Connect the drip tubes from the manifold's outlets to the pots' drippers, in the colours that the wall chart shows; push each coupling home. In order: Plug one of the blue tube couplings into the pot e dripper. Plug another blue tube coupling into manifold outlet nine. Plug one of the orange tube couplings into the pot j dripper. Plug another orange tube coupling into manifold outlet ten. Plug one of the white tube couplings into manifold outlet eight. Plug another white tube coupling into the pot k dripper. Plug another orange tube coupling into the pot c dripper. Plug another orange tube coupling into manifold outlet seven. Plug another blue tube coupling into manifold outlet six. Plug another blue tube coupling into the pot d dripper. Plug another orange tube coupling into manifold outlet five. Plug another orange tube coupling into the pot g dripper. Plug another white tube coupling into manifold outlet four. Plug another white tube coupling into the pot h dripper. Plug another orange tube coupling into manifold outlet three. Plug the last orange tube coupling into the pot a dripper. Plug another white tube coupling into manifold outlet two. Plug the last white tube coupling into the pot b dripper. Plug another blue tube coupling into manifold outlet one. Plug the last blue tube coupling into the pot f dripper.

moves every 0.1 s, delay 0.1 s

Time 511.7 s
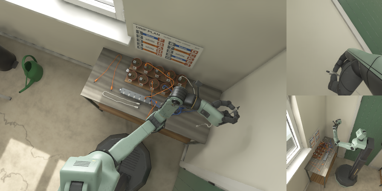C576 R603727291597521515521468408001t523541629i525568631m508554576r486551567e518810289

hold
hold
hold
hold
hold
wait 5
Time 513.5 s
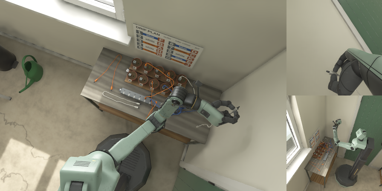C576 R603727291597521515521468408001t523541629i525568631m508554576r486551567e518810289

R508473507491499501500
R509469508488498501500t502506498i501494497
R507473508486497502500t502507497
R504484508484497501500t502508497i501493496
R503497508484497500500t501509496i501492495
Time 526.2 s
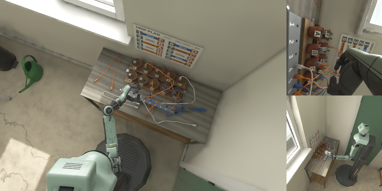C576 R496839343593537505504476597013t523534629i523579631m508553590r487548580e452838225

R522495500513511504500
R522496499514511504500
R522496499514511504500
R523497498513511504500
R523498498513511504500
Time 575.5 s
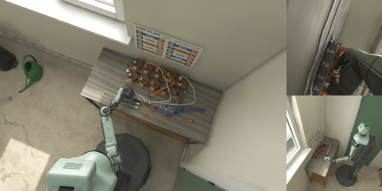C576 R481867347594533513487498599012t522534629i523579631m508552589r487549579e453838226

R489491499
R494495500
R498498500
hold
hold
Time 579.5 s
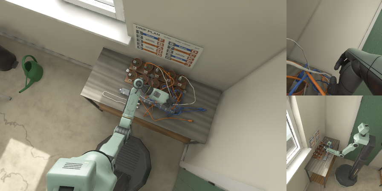C576 R549844326559578478558440444012t522534629i523579631m508552589r487549580e466828272

R525508487512513500500
R524509487512513501500
R524510486512513501500
R524511484512513501500t501502499
R525512482512514501500
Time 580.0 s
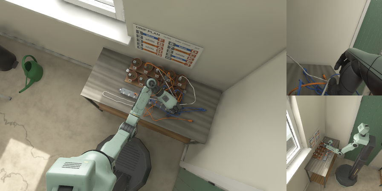C576 R559849321553583482543455422016t520531631i523579631m508552589r487549580e473825275

R528514479511515501500t504506497
R530516475511516501500t506508496
R531517472510516501500t509512494
R532519469510517501500t513516492
R503499498499498500500t518513491i499507500 B500500500
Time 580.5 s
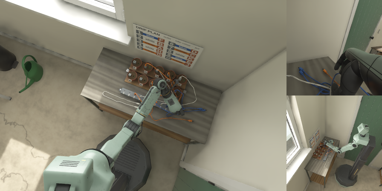C576 R566856317546588490525477406026t508520634i523579631m508552589r487549580e481822277

R503498499497497500500t523517489
Rt520515489
Rt516511492
hold
Rt515511495
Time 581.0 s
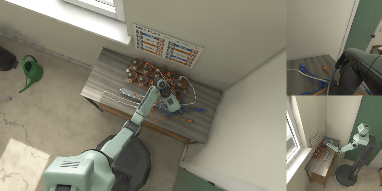C576 R563855319545589493528478407025t520525627i522586631m508552589r487549580e481822277

R513502489
R512502490t514510497
Rt514510497
R512502491t514510498
hold
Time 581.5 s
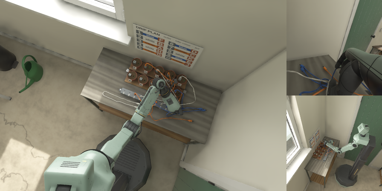C576 R563855319546589492528478407025t522525628i522586631m508552589r487549580e480822277

R511502491
R510501492t513512497
R510501493
R510502493t512512498
R510502493
R510501493t511513498
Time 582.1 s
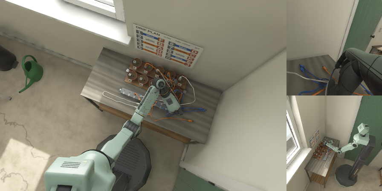C576 R562855319546589492528477407027t524523629i522586631m508552589r487549580e480822277

hold
hold
R508501495500502499500t510509499i499505501
R505501497500501498500t510506505i498508507
R502500499501501498500t509503509i497510512
R499498501501500498500t509503512i498511516
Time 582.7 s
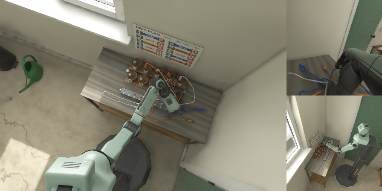C576 R562855319546588493529477407033t524519633i521590633m508552589r487549580e479823277

R495497504501498498500t509506512i499508512
R492496507502497498500t510509507i500505506
R489493508502496499500t502503504
R487490509503495500500t493492501
R488488508504494500500t490489500
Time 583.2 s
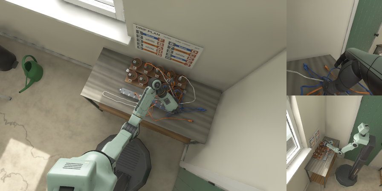C576 R559853322549587499533480408038t533520648i519603650m508552589r487549580e476825275

R490487507505494501500t493491500
R493485506507493504500t493496500
R495483504509491506500
R497482503510490507500t497500500
R498481502510489507500
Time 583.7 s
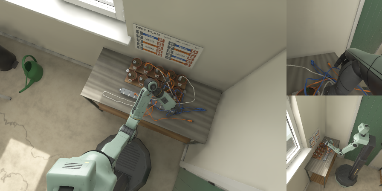C576 R553845327543589516547493412049t520509649i519603650m508552589r487549580e473827271

R499477502510489506500
R499474501510490504500
R499471500510490502500
R500469499509490500500
R501470499508491499500
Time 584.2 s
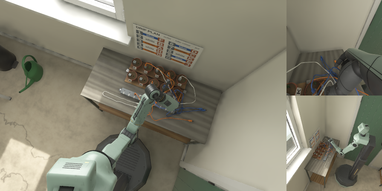C576 R552830329528586543565516425049t519509649i519603650m508552589r487549580e475829266

R501474499507492499500
R501481500505494499500
R501487500503496500500
R500493500502498500500
hold
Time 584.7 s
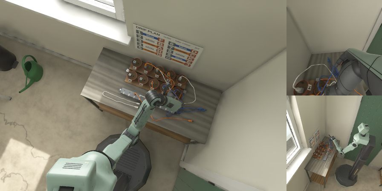C576 R552819329524581554573522435049t519509649i519603650m508552589r487549580e477828266

hold
hold
hold
hold
hold
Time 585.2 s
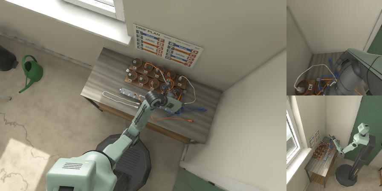C576 R552818329524580555573522436049t519509649i519603650m508552589r487549580e477828266

hold
hold
hold
hold
hold
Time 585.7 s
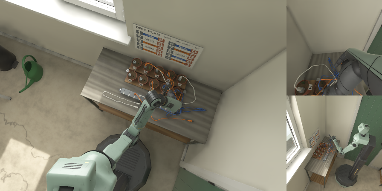C576 R552818329524580554573522436049t519509649i519603650m508552589r487549580e477828266

R505504496500503501500t500501499i500497497
R512509491499507501500t500505494i500493492
R518514485498510501500t501510486i501491486
R521518482498513501500t502511481i502491484
R524522479498515502500t502509486i503491489
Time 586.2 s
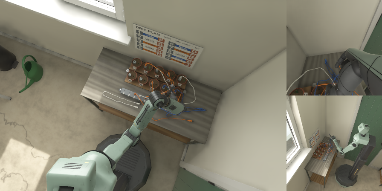C576 R558823324528582550565522427035t520518639i520593638m508552589r487549580e478828265

R526524478497516502500t502508493i502491495
R526524477497517502500t501506498i502490499
R524526476497517502500t500507500i500495500
R522527475496516502500t500506500i500495500
R521527475496516502500t500502500i500498500
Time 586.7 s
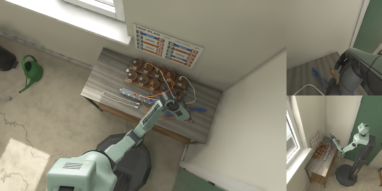C576 R572837310538585535538520410018t522530629i523581631m508552589r487549580e483827264

R519527476496517502500t500501500
R516529478495517502500t500501500
R513530481495516502500t500500499i500498499
R510531484494515503500t500504498i501495498m500500498r500500498
R506531490494515503500t500500499i500499500m500500501r500499500
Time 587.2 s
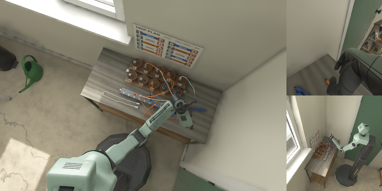C576 R582856296542590513505512401013t522533628i523577630m508552589r487549579e490824265

R502530496494515503500t500503500i500498500m500500499r500500499
R498526503494513503500t500500501i500503501m500500501r500500501
R495521507495510503500i500502501
R494515508496507503500
R494509507497505502500
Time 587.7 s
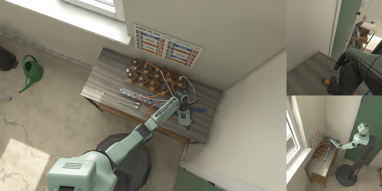C576 R581869296538592495483502401012t522534629i524578631m508552589r487549579e497818272

R496504505499503501500
hold
hold
hold
R504505500
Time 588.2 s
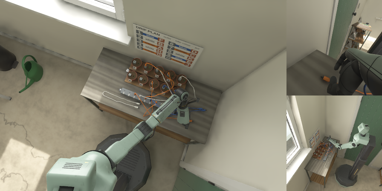C576 R580870298537593492479500402012t522534629i524578631m508552589r487549579e499815275

R508511501
R510515502
R509517502
R506516502
R502515501501499500500
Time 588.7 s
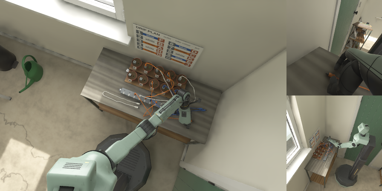C576 R584879299537593492479499402012t522534629i524578631m508552589r487549579e503810278

R500511500
R499508499
R500504500
hold
hold
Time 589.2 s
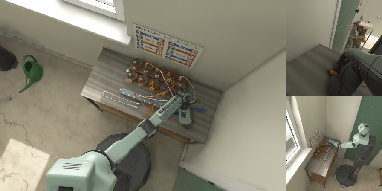C576 R584881299537593493480500402012t522534628i524578630m508552589r487549579e504810278

Rt500501501i500499500
Rt500504501i500495501
hold
Ri500495500
Rt499502500i500495500
Ri500495500
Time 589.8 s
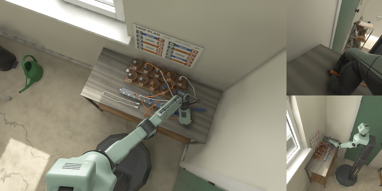C576 R585881299537593493480501402005t523538629i524573630m508552589r487549579e504810278

Rt499502500i500495500
Rt499503500i500495500
Ri500498500
Rt500501499i501498499
Rt500505498i501495497m500500497r500500497
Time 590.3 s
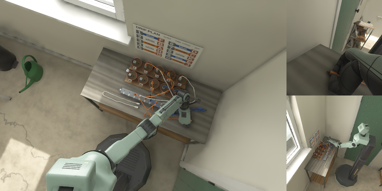C576 R585881299537593493480501402001t523540628i524568631m508552589r487549579e504810278

Rt501508497i502492496m500500496r500500496
R499502500
R499497499t500509497i501492496m500500496r500500497
R499490499m500500496r500500497
R500482500t500506498i500494498m500500496r500500497
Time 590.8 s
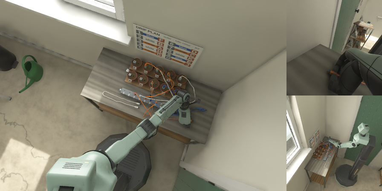C576 R584881299537593493480500402000t522541628i525567630m508552584r487549575e503810278

R499477500t501503499i501497499m500500496r500501497
R500478500t501504499i501496499m500500496r500501497
R500483500t501505498i501495497m500500496r500501497
R500491500t501506498i501494497m500501497r500501497
Rt500504499i500496498
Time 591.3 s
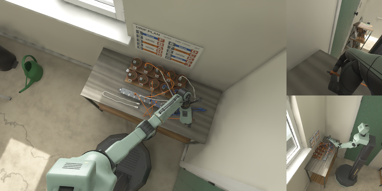C576 R584870299537593493480501402000t522541628i525567630m508552577r487550569e502812276

Rm500502499r500501498
Rr499501499
Rt501504498
hold
hold
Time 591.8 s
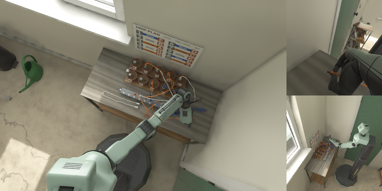C576 R584870299537593493480500402001t522540628i525567631m508554576r486551568e502812277

R501492499499497499500
R502484497498494497500
R501475496497491496500
R500466497495488494500t501505498i501495497
R498458498493486493500t501506498i501494497
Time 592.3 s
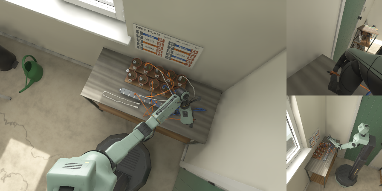C576 R585861298542591494491498400001t523540628i525567631m508554576r486551568e498816274

R496453499492486493500t501507497
R494450502491486493500t501508497i501493496
R492450506490487493500t501508496i501492495
R489450510489487494500t501509496i502491495
R486450513489487494500
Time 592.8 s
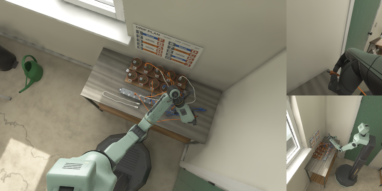C576 R582831300555583493519480404000t523541628i525567630m508554576r486551568e487822272

R484451515489488494500
R482452517489489495500
R479454519488489495500
R477456521488489495500
R474459523488489495500
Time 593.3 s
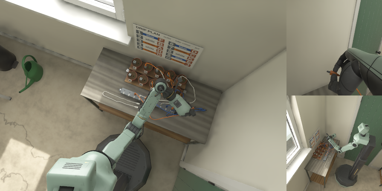C576 R571805309564576490536458417000t523541628i525567630m508554576r486551568e481822277

R471462524487489496500
R469465527487489496500
R467469529487489496500
R466474532486489496500
R465479534486489496500
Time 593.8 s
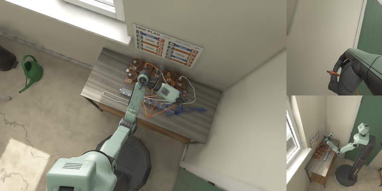C576 R556788322571569486547439436000t523541628i525567630m508554576r486551568e474821282

R464484536486489497500
R464490537485488498500
R466496536485488498500
R467502536485489499500
R468508535485490500500
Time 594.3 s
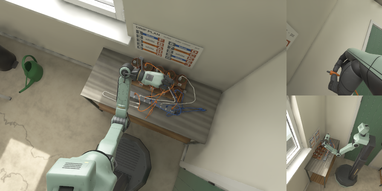C576 R536782341577561483554423467000t523541628i525567630m508554576r486551568e463820287

R469512534485490500500
R470516532485490500500
R472519529484491501500
R474523527484491502500
R475525525484492502500
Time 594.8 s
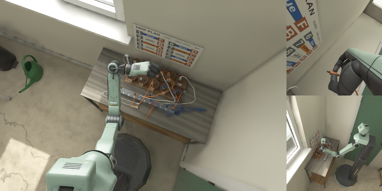C576 R520789359580556479557418502000t523541628i525567630m508554576r486551568e454820289

R476527522484492502500
R477528521484492503500
R478529519483493503500
R479530516483493503500
R480530514484493503500t502509496i501491496
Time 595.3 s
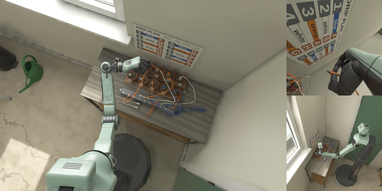C576 R507805370582551473558426535000t523541628i525567630m508554576r486551568e448820289

R480530512484493503500
R480529511483493504500
R481529510483493504500
R481529509484493503500
R482529508484494503500
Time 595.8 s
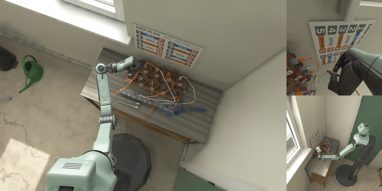C576 R496821377583546467555446563000t523541628i525567631m508554576r486551568e444820288

R482529507483494504500
R483529507483494504500
R483528506484493503500
R484527506485493503500
R486525504486495503500
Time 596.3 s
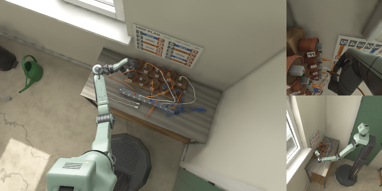C576 R486837380585538464548472583000t523541628i525567631m508554576r486551568e441819289

R488520503488496503500
R490516503491496502500
R493511502494497502500
Rt501508497i501492496
R500501500t501505498i501495497m500500499
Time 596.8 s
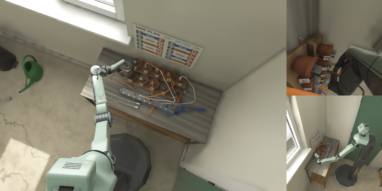C576 R481846382586534463543490590000t523541628i525567631m508554576r486551568e438817291

Rt501504499i501496498
R500500500
hold
Rm500500501
hold
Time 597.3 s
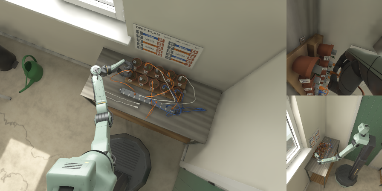C576 R481846382586535463543490590001t524541629i525567631m508554575r486551568e438817291

hold
hold
R497501499498499500500
R493502499497498501500
R490504499496497501500
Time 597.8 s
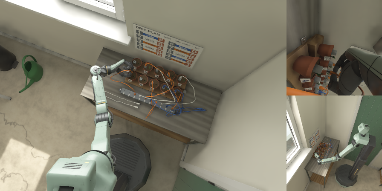C576 R480846382586534463542492590001t524541629i525567631m508554576r486551568e438817291

R490504498496497501500
R494506498497498500500
R497507499499499500500
R499507500
R500506500
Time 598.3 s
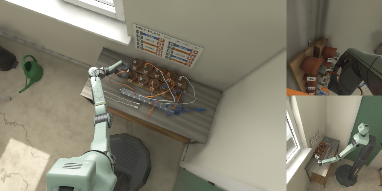C576 R476849381587533465539496592001t524541629i525567631m508554576r486551568e437818290

hold
hold
Rt501506497i501495497
Rt500505498
hold
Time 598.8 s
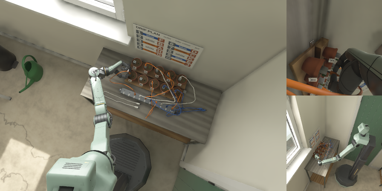C576 R476850381587534465539496592001t523541629i525567631m508554576r486551568e437818290

Rt501506497i501494497
Rt501509496i501491496
Rt502516492i503485491m500499502r501500501
Rt503520489i504481488m500499501
Rt502517492i503485491m500500499r500501500
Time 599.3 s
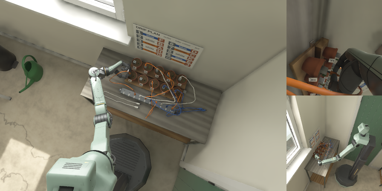C576 R476850381587534465539496592000t523541628i525566630m508554577r486551568e437818290

Rt502516492
R500503500t502518491i503483490
R500505499t502521488i503480487r500500499
R500508498t503523487i504478485
R500511498t504525485i505476483
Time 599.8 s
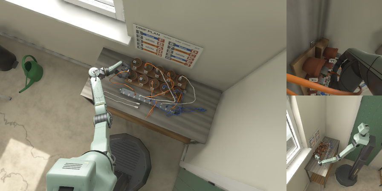C576 R476851381587534465539496592000t523542628i525567631m508554576r486552567e437818290

R500513498i505476483
R501515497
Rt505524485
R501509498
hold
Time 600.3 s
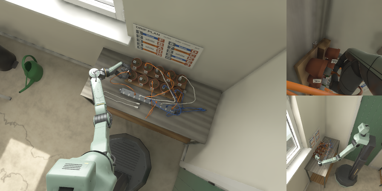C576 R476854381587534465539495592000t521543628i524567631m508554576r486552567e437817290

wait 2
R501506500
R501503501t504518490i504481488
R501502502t501507497i501493497
Rt500500499i500501500
hold
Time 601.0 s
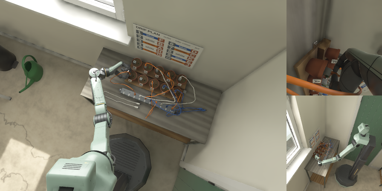C576 R476854381587534465539496592000t520542628i524567631m508554576r486552567e437817290

Rt500500499
Rt501500500i500501500
Rt501498500i500503500
Rt502494500i499509499m500499504r500498504
Rt502493501i499508499m500499507r500497507
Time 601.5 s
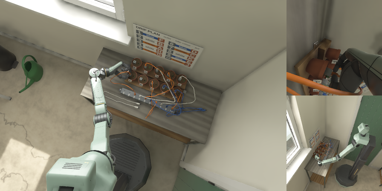C576 R476854381587534465539496592005t521538628i524572631m508554576r486552568e437817290

Ri499504500m500500507r500497508
R499499500i499502500m499500507r500498507
R496497501t500499500i500502500m499500507r500499505
R492495503t500501500m500499506r500500504
R489492505m500500503
